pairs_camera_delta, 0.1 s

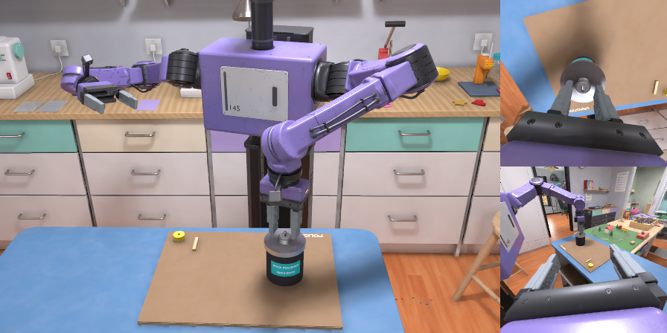R -356 -165 1351, 72 41 -55, -67 20 -72, 94. L 75 136 1097, 3 88 47, -90 -18 40, 41. Camera 773, -3 -88 -47

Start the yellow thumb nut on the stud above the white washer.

R: position x=+0 y=+0 z=+0 rotation rx=+0.0 ry=+0.1 rz=+0.0 | L: position x=-35 y=-21 z=+10 rotation rx=+0.2 ry=+5.8 rz=+3.1
